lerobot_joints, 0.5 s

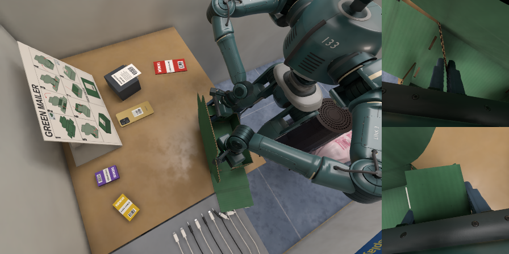R joints 92 3 -116 99 -123 77 -63, 457 19 38, 52 -11 -85, -18 -98 2, 63. L joints 95 46 -112 100 -96 70 -115, 481 233 52, 10 4 -99, 16 -99 -3, 7. Torso joints 430. Base. Camera 709 345 766, -20 -36 -91, -94 33 7
{"right_j1.pos": 91.9, "right_j2.pos": 2.8, "right_j3.pos": -116.2, "right_j4.pos": 99.2, "right_j5.pos": -123.3, "right_j6.pos": 77.4, "right_j7.pos": -63.0, "right_grip.pos": 57, "left_j1.pos": 94.7, "left_j2.pos": 46.4, "left_j3.pos": -112.2, "left_j4.pos": 100.5, "left_j5.pos": -96.4, "left_j6.pos": 69.8, "left_j7.pos": -115.3, "left_grip.pos": 6, "t1.pos": 429.7, "forward.pos": 0.0, "left.pos": 0.0, "turn_left.pos": 0.0}

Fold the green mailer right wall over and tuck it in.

{"right_j1.pos": 93.3, "right_j2.pos": 8.5, "right_j3.pos": -118.9, "right_j4.pos": 102.1, "right_j5.pos": -127.2, "right_j6.pos": 72.3, "right_j7.pos": -67.2, "right_grip.pos": 48, "left_j1.pos": 94.0, "left_j2.pos": 43.9, "left_j3.pos": -111.5, "left_j4.pos": 100.4, "left_j5.pos": -96.6, "left_j6.pos": 69.2, "left_j7.pos": -113.7, "left_grip.pos": 3, "t1.pos": 429.3, "forward.pos": 0.0, "left.pos": 0.0, "turn_left.pos": 0.0}
